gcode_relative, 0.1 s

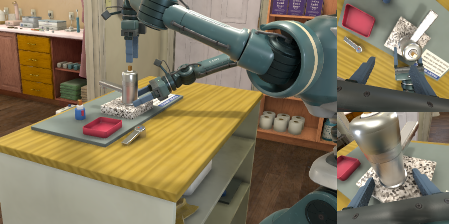R 601 266 57, 40 80 -43, 89 -45 0, 81. L 558 305 223, 0 0 -100, 71 -70 0, 74. Base. Camera -461 952 442, 74 -59 -32, -61 -79 3

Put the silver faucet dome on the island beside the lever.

T2 G91 G1 X12.6 Y-5.5 Z-1.7 A0.0 B0.1 C-5.0 S74.0
